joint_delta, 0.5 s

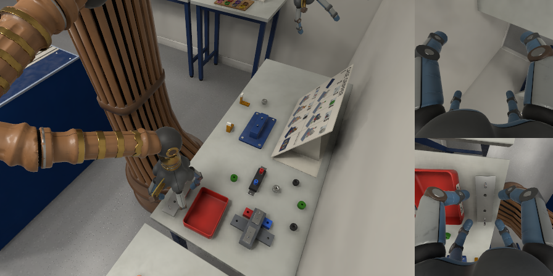R joints 86 84 -133 128 55 -63 -82, 386 -414 60, 0 0 -100, -71 70 0, 94, tips 0 -56 179, 57 0 179, 0 57 179, -57 0 179. L joints 86 76 -95 133 31 -94 95, 612 535 358, 52 49 -70, -40 -58 -71, 195, tips 0 110 179, 110 0 179, 0 -110 179, -110 0 179. Torso joints 504. Base. Camera 654 -721 845, -27 57 -78, 90 43 0

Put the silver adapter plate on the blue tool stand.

R494465473466466511507501t500500500i500500500m500500500r500500500 B500500500
